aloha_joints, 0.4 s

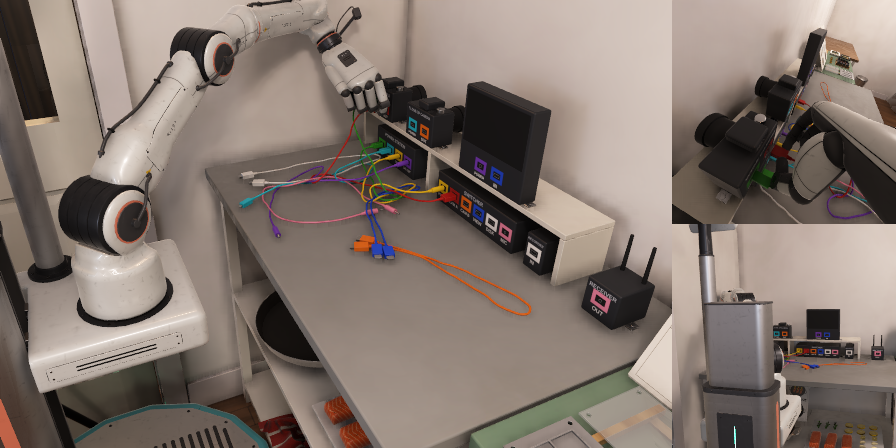R joints -37 50 44 -76 110 96, 749 313 997, 37 6 -93, 8 -100 -4, 5, tips 25 48 154, 25 84 156, 9 64 89, -14 62 79, -31 60 72. Torso joints 436. Base. Camera 55 -946 1504, 36 78 -51, 91 -42 -1
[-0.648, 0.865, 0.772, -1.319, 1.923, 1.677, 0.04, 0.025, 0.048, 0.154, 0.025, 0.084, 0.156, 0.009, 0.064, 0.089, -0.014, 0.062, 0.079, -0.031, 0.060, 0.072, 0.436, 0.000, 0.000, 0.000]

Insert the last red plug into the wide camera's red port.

[-0.644, 0.878, 0.752, -1.320, 1.924, 1.669, 0.00, 0.028, 0.067, 0.146, 0.029, 0.065, 0.146, 0.009, 0.064, 0.089, -0.014, 0.062, 0.079, -0.030, 0.060, 0.072, 0.436, 0.000, 0.000, 0.000]
